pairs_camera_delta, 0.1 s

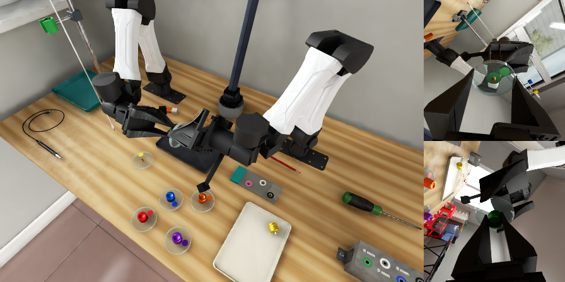R -102 -25 605, 84 41 -36, 34 -90 -26, 24. L -85 -11 593, -83 -44 35, -36 -7 -93, 69. Camera 634, -1 -64 -77

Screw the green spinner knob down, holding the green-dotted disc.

R: position x=+1 y=-1 z=+0 rotation rx=+21.2 ry=+10.5 rz=-9.0 grip=-10 | L: position x=+0 y=+0 z=+0 rotation rx=-20.8 ry=-10.0 rz=+8.6 grip=-10
